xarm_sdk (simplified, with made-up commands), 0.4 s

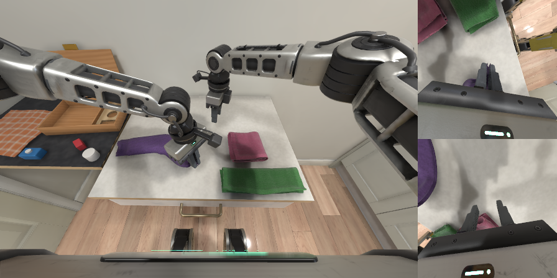R 529 -30 195, 0 1 -100, 94 -34 0, 40. L 327 43 182, -9 -13 -99, -78 63 -1, 6. Base. Head 0 52. Camera 115 0 572, 62 0 -79, 0 -100 0
right.set_servo_cartesian([529.3, -29.5, 194.9, -179.8, -0.3, 70.3])
right.set_gripper_position(312)
left.set_servo_cartesian([327.4, 43.4, 182.1, -179.5, -9.1, -128.9])
left.set_gripper_position(47)
base.move(0.0, 0.0, 0.0)
head.move(0.0, 52.0)

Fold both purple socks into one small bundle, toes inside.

right.set_servo_cartesian([529.2, -29.3, 194.9, -179.8, -0.3, 70.3])
left.set_servo_cartesian([371.5, 107.1, 230.0, -183.3, -20.3, -115.9])
left.set_gripper_position(44)
head.move(0.0, 51.9)
